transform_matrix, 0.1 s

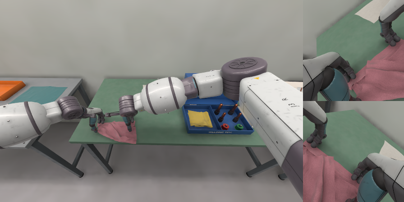R 621 138 27, -20 -3 -98, 97 15 -20, 54, tips 21 20 153, 29 95 154, 6 95 155. L 615 339 27, -19 2 -98, -98 9 19, 55, tips 21 -20 153, 30 -94 154, 6 -96 154. Base. Head 0 44. Camera 197 0 646, 72 0 -69, 0 -100 0
right matrix: -0.149 0.969 -0.197 0.621 0.989 0.147 -0.028 0.138 0.002 -0.199 -0.980 0.027; gripper: 0.054; thumb: 0.021 0.020 0.153; index: 0.029 0.095 0.154; middle: 0.006 0.095 0.155
left matrix: -0.096 -0.977 -0.190 0.615 -0.995 0.094 0.022 0.339 -0.004 0.191 -0.982 0.027; gripper: 0.055; thumb: 0.021 -0.020 0.153; index: 0.030 -0.094 0.154; middle: 0.006 -0.096 0.154
base: 0.000 0.000 0.000
head: 0.000 0.767

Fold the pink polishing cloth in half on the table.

right matrix: -0.149 0.968 -0.202 0.628 0.989 0.146 -0.029 0.138 0.001 -0.204 -0.979 0.024; gripper: 0.055; thumb: 0.021 0.020 0.154; index: 0.029 0.096 0.155
left matrix: -0.096 -0.976 -0.195 0.624 -0.995 0.093 0.024 0.339 -0.005 0.196 -0.981 0.025; gripper: 0.056; index: 0.031 -0.097 0.155; middle: 0.005 -0.096 0.154
